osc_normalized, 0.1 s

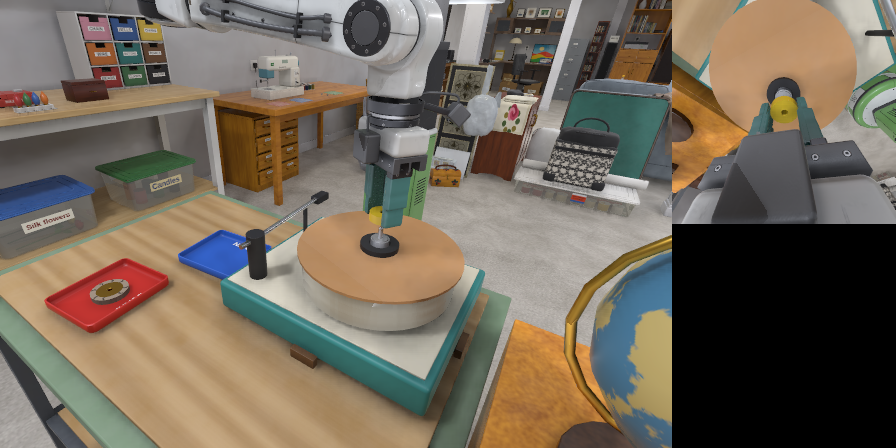R 597 380 991, -1 0 -100, -42 -91 0, 37. Base. Camera 982 618 1208, -67 -57 -47, -66 75 4

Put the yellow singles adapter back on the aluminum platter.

[0.005, -0.001, -0.028, 0.000, 0.000, 0.000, 0.43, 0.000, 0.000, 0.000]
